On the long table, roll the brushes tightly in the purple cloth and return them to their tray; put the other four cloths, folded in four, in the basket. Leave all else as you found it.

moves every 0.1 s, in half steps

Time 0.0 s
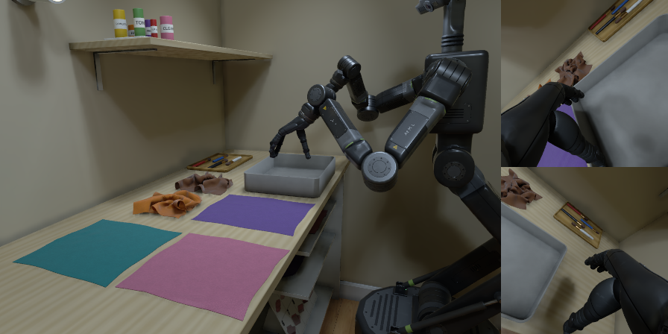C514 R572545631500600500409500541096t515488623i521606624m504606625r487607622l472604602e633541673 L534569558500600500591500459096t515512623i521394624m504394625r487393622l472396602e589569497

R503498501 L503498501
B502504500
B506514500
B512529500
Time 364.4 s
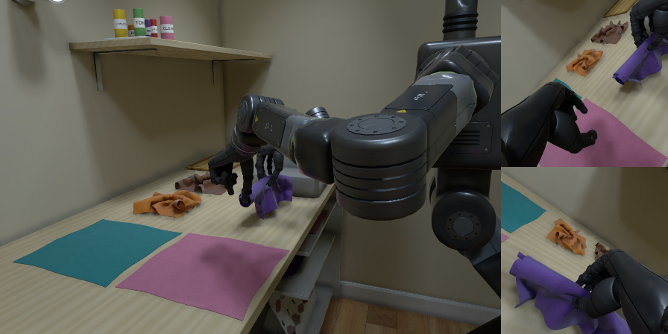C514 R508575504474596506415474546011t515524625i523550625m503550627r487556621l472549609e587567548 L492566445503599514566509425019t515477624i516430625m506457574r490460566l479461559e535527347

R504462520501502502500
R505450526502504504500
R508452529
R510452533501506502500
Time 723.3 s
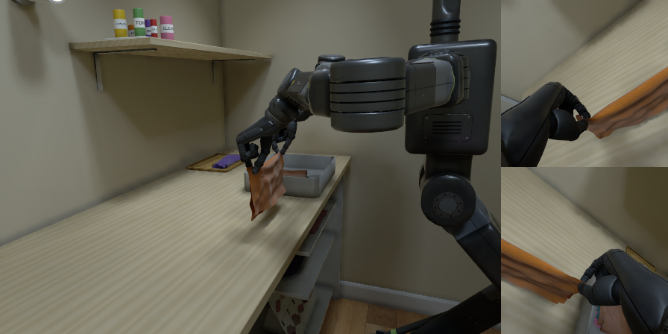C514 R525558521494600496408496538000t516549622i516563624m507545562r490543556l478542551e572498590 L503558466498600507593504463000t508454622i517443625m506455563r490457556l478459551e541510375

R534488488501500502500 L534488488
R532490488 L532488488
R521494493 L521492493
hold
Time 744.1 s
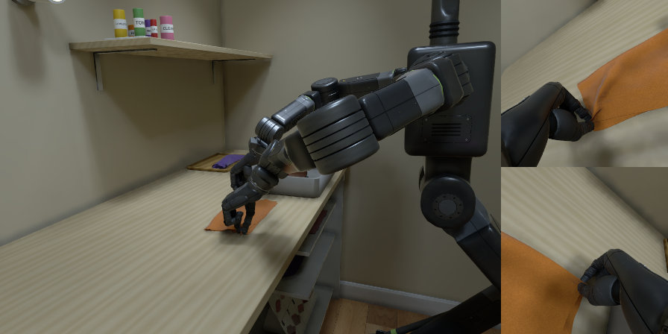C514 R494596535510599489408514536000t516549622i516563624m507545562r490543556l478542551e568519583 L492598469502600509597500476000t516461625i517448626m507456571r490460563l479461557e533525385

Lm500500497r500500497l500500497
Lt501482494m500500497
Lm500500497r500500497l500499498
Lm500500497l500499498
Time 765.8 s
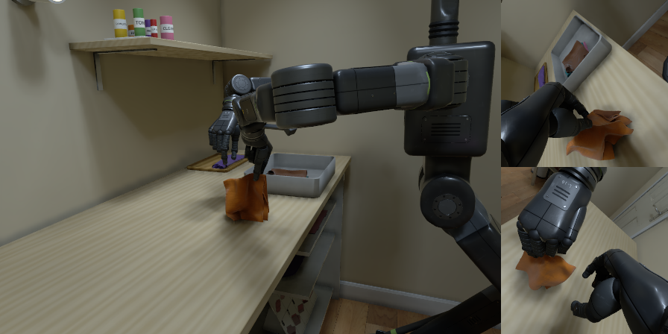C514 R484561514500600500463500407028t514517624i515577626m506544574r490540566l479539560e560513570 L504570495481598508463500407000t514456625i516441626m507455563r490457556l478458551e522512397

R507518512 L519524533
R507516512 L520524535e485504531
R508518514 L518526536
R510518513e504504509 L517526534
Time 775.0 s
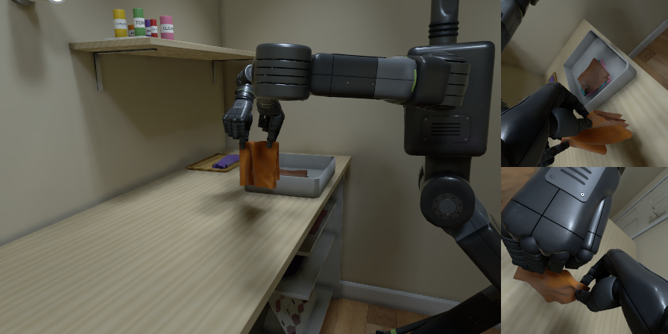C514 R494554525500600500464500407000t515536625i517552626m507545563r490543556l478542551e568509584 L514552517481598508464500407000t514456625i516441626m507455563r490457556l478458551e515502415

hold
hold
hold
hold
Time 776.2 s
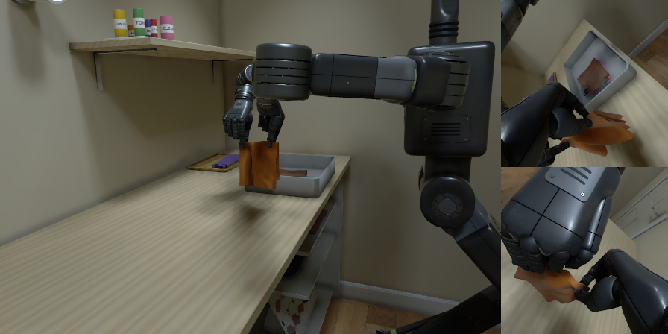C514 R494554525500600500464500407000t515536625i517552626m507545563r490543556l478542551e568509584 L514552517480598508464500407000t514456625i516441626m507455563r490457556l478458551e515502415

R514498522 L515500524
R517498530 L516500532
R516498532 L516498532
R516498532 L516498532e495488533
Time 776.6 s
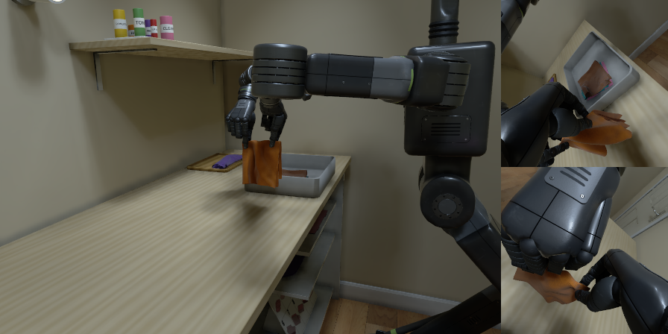C514 R496554530500600500464500407000t515536625i517552626m507545563r490543556l478542551e570509588 L516552523481598508464500407000t514456625i516441626m507455563r490457556l478458551e514502420

R517498530 L518498531e495490533
R517498530 L518498531e495492535
R519500533 L518500531
R518498536 L517498534500500500500
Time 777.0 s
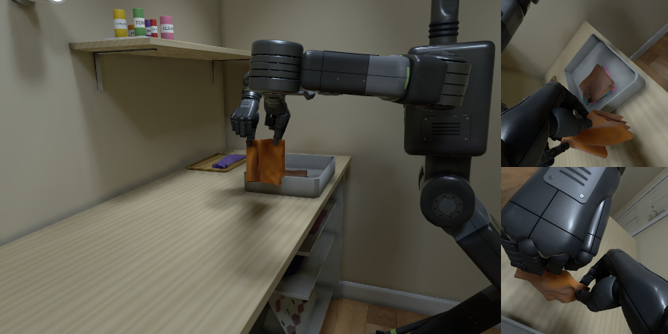C514 R499554536500600500464500407000t515536625i517552626m507545563r490543556l478542551e574510593 L520552529480598508464500407000t514456625i516441626m507455563r490457556l478458551e513500427

R520500535 L520500535
R520500535e524498525 L521498539
R520500537e524496525 L521498539
R521500539 L521500539
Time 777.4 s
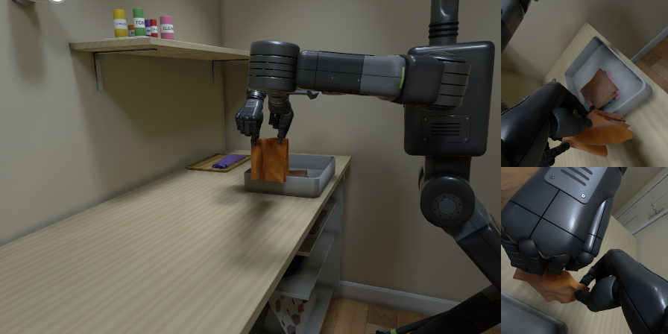C514 R502555543500600500464500407000t515536625i517552626m507545563r490543556l478542551e579510598 L523552536481598507464500407000t514456625i516441626m507455563r490457556l478458551e512500435

R519500540 L522502541
R519502540 L521504543
R520504541 L521506543
R521506543 L521508543e505498546
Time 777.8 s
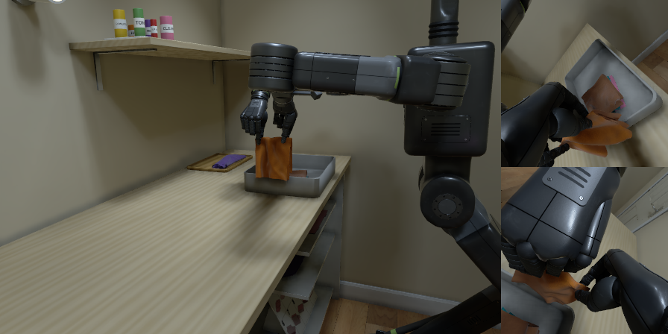C514 R506555552500600500464500407000t515536625i517552626m507545563r490543556l478542551e584511603 L527553546481598507464500407000t514456625i516441626m507455563r490457556l478458551e513500444

R521508543 L521510543
R521512543 L521512543
R520516541 L522518541
R519520540 L519522540
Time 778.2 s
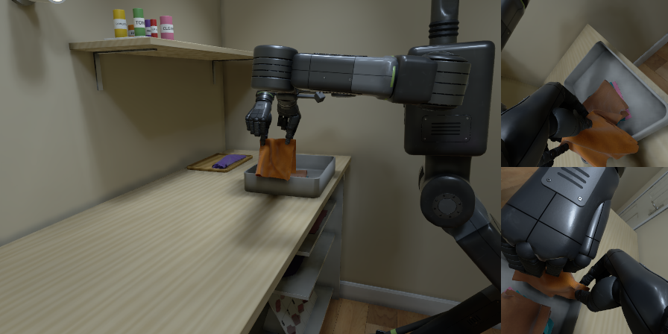C514 R510558561500600500464500407000t515536625i517552626m507545563r490543556l478542551e590513607 L531556555481598507464500407000t514456625i516441626m507455563r490457556l478458551e514501454

R519524538e522508515 L519526538
R518526536 L518528536
R517528534 L517530534
R516528532 L516530532e512514538
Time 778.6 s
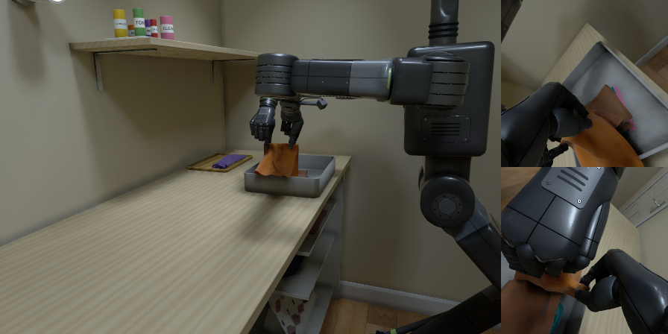C514 R514564569500600500464500407000t515536625i517552626m507545563r490543556l478542551e594515610 L534562563481598507464500407000t514456625i516441626m507455563r490457556l478458551e516504462

R515530530 L515532530
R515528529 L515528529
R515528529 L515530529
R515526529 L515528529
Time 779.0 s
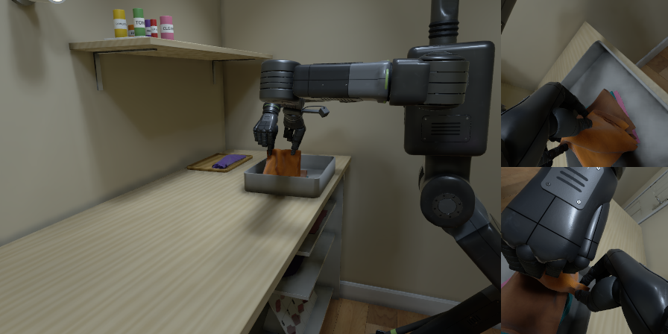C514 R517570576500600500464500407000t515536625i517552626m507545563r490543556l478542551e598518612 L537569570481598507464500407000t514456625i516441626m507455563r490457556l478458551e519508470

R514526527 L514528527
R513526525 L513526525
R512526523 L512526523
R511524521 L511524521e515540524
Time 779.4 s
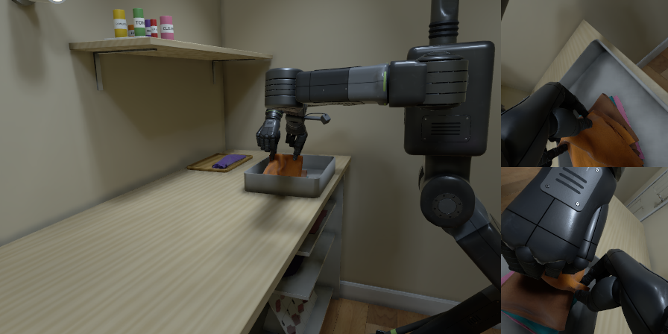C514 R519576582500600500464500407000t515536625i517552626m507545563r490543556l478542551e600521613 L540575576481598507464500407000t514456625i516441626m507455563r490457556l478458551e522512475

R511524521 L511526521e517556519
R511524519 L511524519e518558516
R510522518 L511522519e520548520
R510522518 L510524518e521546517
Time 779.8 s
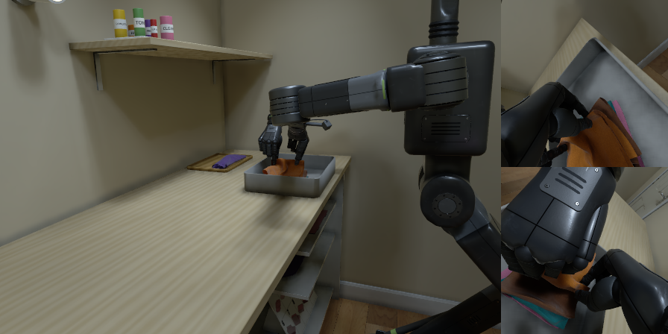C514 R521582586500600500464500407000t515536625i517552626m507545563r490543556l478542551e602523613 L542581580481598507464500407000t514456625i516441626m507455563r490457556l478458551e525523479

R510520518 L510522518
R509522516 L509522516
R508520514 L508520514
R506512508 L506514508
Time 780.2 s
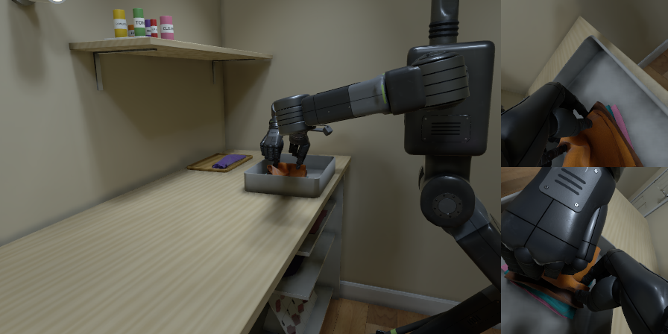C514 R523586590500600500464500407000t515536625i517552626m507545563r490543556l478542551e603525613 L543586584481598507464500407000t514456625i516441626m507455563r490457556l478458551e529528482

hold
hold
hold
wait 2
R499496494 L500496496
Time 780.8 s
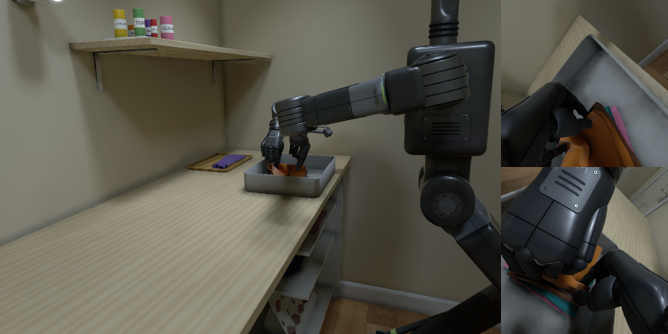C514 R523587591500600500464500407000t515536625i517552626m507545563r490543556l478542551e604525613 L544587585481598508464500407000t514456625i516441626m507455563r490457556l478458551e529528483

hold
L500498496
hold
hold
R503498501t503526489i505474487m500500501r499500501 L502498499t503477490i504523490m500500501r499500501l500500501
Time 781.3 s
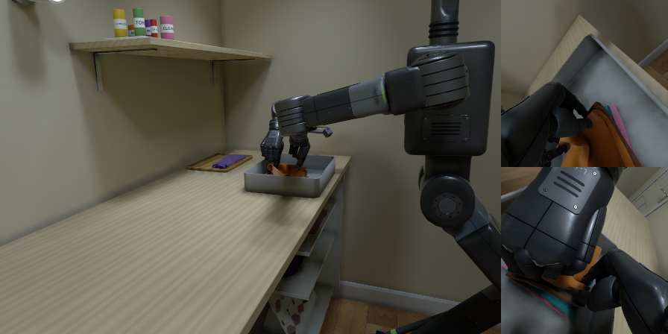C514 R523587590500600500464500407000t515536625i517552626m507545563r490543556l478542551e603525613 L543587584481598508464500407000t514456625i516441626m507455563r490457556l478458551e529528483

R502498506t501510495i502492495m500499505r500499502l501499503 L503500503t502494497i502509496m500502503r500501502l501501503
R504500509t500492499i499515500m500498508r500498505l501497505 L505502507t500515499i499493499m500501506r500502505l501502507
R505502511t499485500i498520500m500500506r500498508l500498504 L508502508t500519500i497487500m499501507r500502508l500502505
R507502512t499483501i497521500m500500506l500499503e503496503 L508502509t500523499i498485500
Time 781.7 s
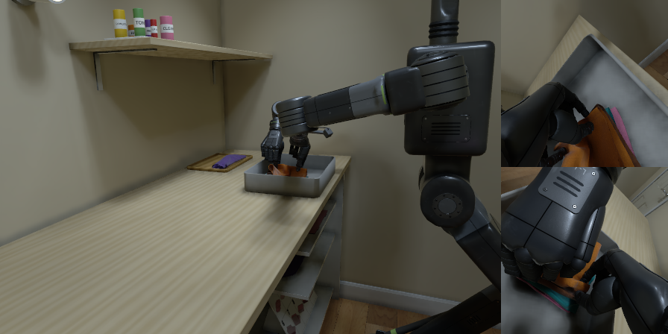C514 R523587592500600500464500407007t515531624i516563625m507543570r490541561l479539555e604526613 L544587586481598507464500407006t515467624i516436625m507456568r490459561l479460557e530529484

R508500514t500490501i499510500m500499503r500499505e503494503 L507500510t500512500i499492501r500500504l500500502
R507498517t500497500i500502500m500500502r500500502l500500502 L507500512i500498500m500500502r500500502
R507498517m500500501 L507498512m500500502l501500502
R507500517t500501500l501500502 L507498512t500499500m500500502
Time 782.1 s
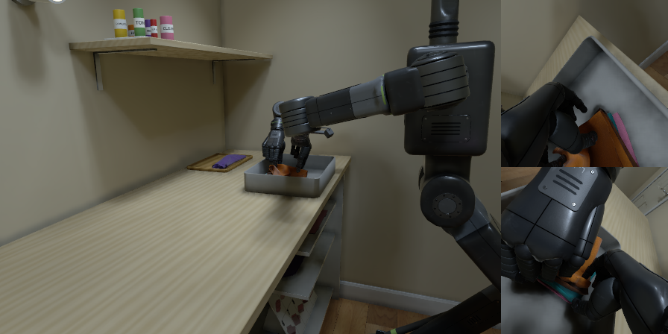C514 R525588596500600500464500407022t515521624i515572625m507543573r490540566l478539558e605525614 L545588589481598507464500407022t515479624i515428625m506457572r490460566l478461559e532529487

R507498517l501500502 L508496514m500500502
R507496517 L508496514m500500502
R507494517 L507494512
R506488515 L509488511
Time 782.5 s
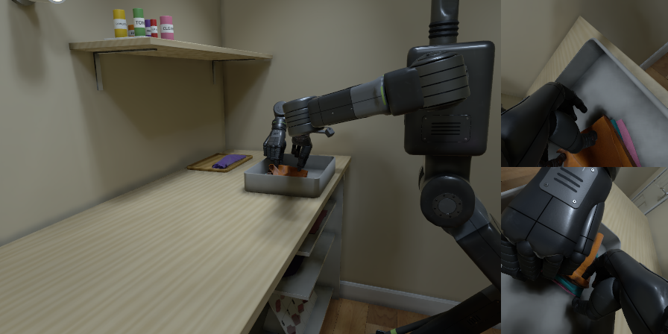C514 R526588600500600500464500407021t515522624i515572625m507543574r490541566l479539560e605525614 L547588592481598507464500407021t515478624i515428625m506457574r490460566l479461559e535529490

R507478512 L507478510
R506462508 L505464507
R503450503 L503450501
R499436492 L500438491
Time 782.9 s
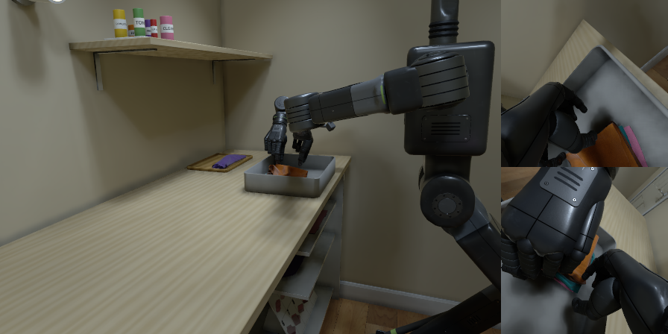C514 R527582602500600500464500407021t515522624i515572625m507543574r490541566l479539560e607522615 L548582594481598507464500407021t515478624i515428625m506457574r490460566l479461559e535526491

R495432483e500470504 L495432485
R495452485 L496452486
hold
R503498497 L501496497
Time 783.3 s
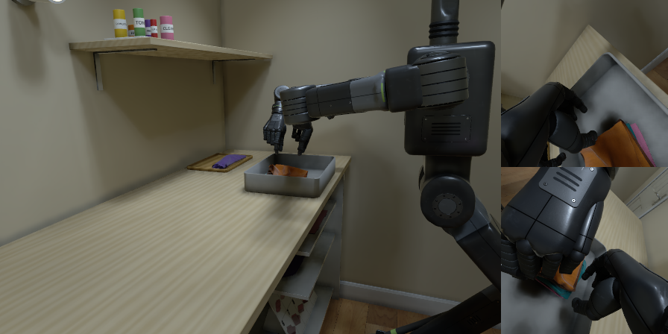C514 R526572600500600500464500407021t515522624i515572625m507543574r490541566l479539560e607518616 L547572592481598508464500407021t515478624i515428625m506457574r490460566l479461559e532522490

hold
hold
R500490511500508500500 L491490480500498500500e488488488
R500482526500514500500 L481482462499496498500
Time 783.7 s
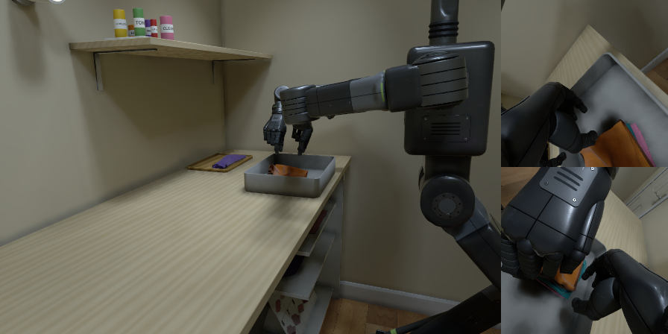C514 R526572601501600500463500407021t515522624i515572625m507543574r490541566l479539560e607518616 L547572591481598507464500407021t515478624i515428625m506457574r490460566l479461559e532521489

R501476537501518502500 L472476451499494498500
R501478539500518500500 L473476448499494498500
R504480544500522500500 L470474445499492498500
R509482546500526500500 L466476441498492496500
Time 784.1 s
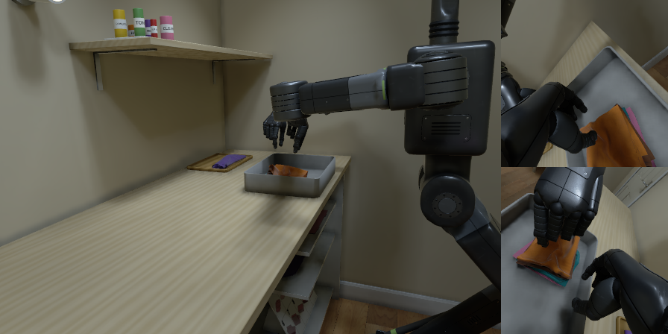C514 R526568609500600499451500413021t515522624i515572625m507543574r490541566l479539560e610516617 L541568581482598506469500405021t515478624i515428625m506457574r490460566l479461559e524518479

R513484549500528500500 L459482435498492494500
R514486548499528498500 L454486433498492494500e469494437
R515488546499528498500 L449492433499490494500e471496438
R515488546499528498500 L448498435499490492500e476500440
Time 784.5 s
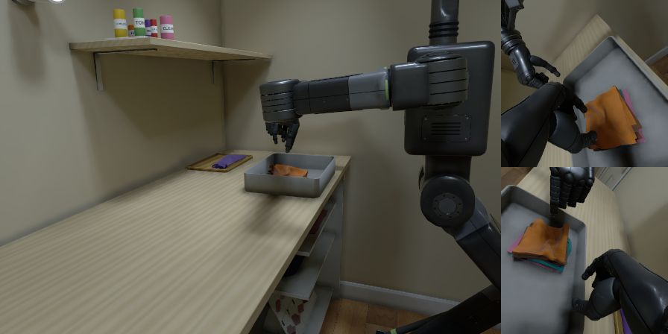C514 R528566618501600499436500423021t515522624i515572625m507543574r490541566l479539560e615516619 L533565570484599504474500404021t515478624i515428625m506457574r490460566l479461559e518517466

R517488545500528500500 L448502440499492492500
R516490541500528500500 L449504443497492493500
R516492537499526498500 L455506447498492494500
R512492534499522498500 L460506452498494494500
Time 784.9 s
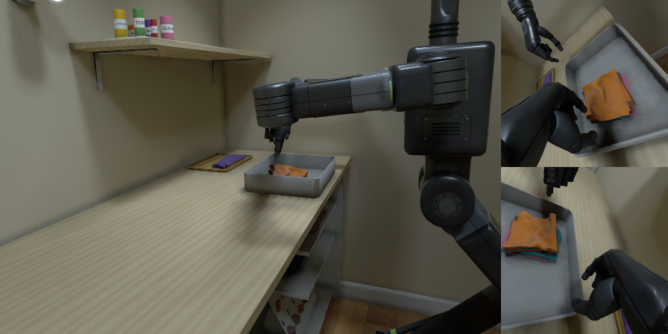C514 R532565628502600498421500439021t515522624i515572625m507543574r490541566l479539560e620515620 L521566557490599502480500402021t515478624i515428625m506457574r490460566l479461559e514519455

R512492532500520500500e511492504 L461506456498494494500
R509492526500518500500e514488503 L465504460498494496500
R509494516e507494501 L478502475499496498500
R504496505500504500500
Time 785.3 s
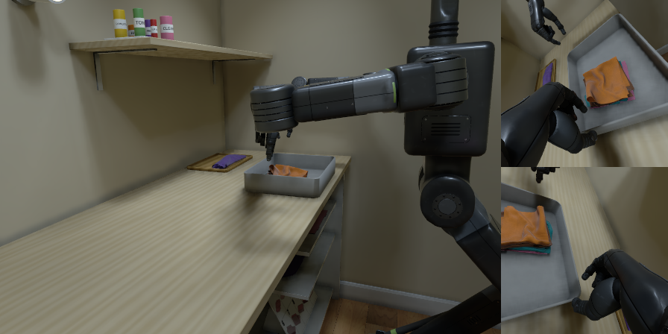C514 R533564634502600497414500449021t515522624i515572625m507543574r490541566l479539560e622513621 L515568549493600501484500401021t515478624i515428625m506457574r490460566l479461559e513520448

hold
hold
L501498497
L504500500t500495500i500505500
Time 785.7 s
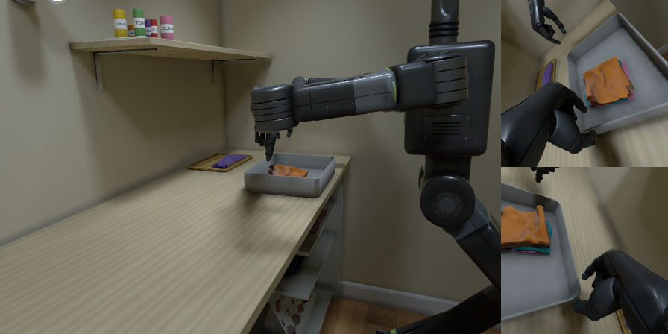C514 R533564634502600497414500449021t515522624i515572625m507543574r490541566l479539560e622513621 L515568550493600501484500401021t515478624i515428625m506457574r490460566l479461559e514520448

L515504509501502502500t500489500i500511500
L524508516t500488500i500511500
L528508519501502502500t500498500i500503500
L528510519502502504500t500490497i501510497m500500498r500500499l500500499
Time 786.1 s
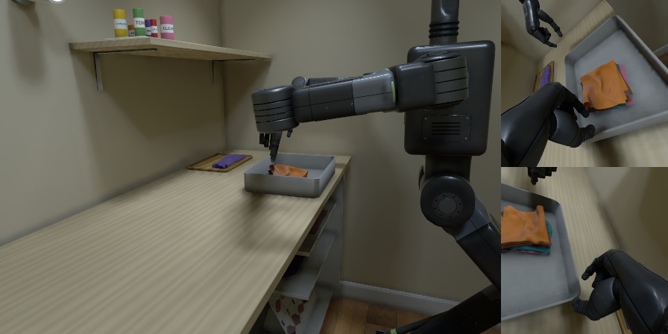C514 R533564634502600497414500449021t515522624i515572625m507543574r490541566l479539560e622513621 L519570553492600501483500401006t515468624i516438625m506457574r490460566l479461559e514521451

L529510522502502504500t499497500i500504500m500499500r500500501l500500501
L532512523502502504500t501494498i501507498m500500499r500500499l500500499
L534512524502504504500t501487495i502513495m500500498r500500497l500500498
L534514524502504504500t500502500i500499500m500500501r499500500l500500501e507500532
